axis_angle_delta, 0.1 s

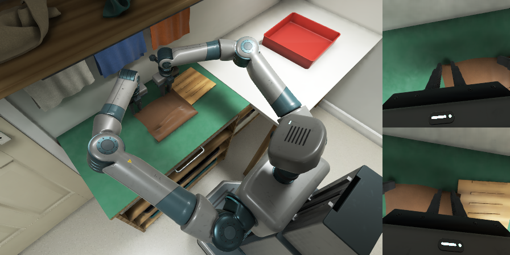R 741 -45 27, 17 0 -99, 0 -100 0, 29. L 745 141 28, 17 0 -98, 0 -100 0, 29. Base. Camera 84 365 903, 39 -35 -85, -67 -74 0

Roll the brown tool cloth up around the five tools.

right position: 0.0 0.0 -0.4; rotation: 0.03 -0.82 0.57 0.2
left position: 0.0 0.0 -0.4; rotation: -0.14 -0.76 -0.64 0.1
base: 0.0 0.0 0.0
